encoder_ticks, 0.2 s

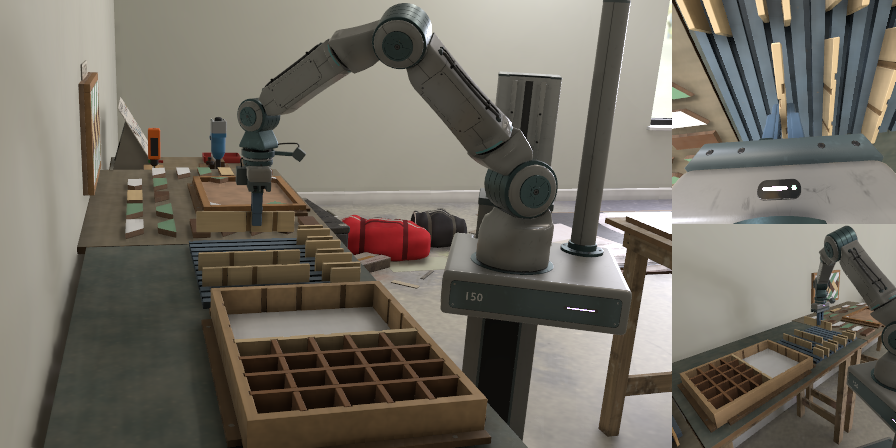R joints 62 39 -36 95 26 54 -42, 86 -541 91, -1 -1 -100, 91 41 -1, 8. Torso joints 486. Base. Camera 1538 -54 502, -94 -20 -26, -22 97 5
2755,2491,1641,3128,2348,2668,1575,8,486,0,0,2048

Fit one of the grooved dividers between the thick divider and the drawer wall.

2663,2445,1599,3190,2346,2663,1720,0,486,0,0,2048
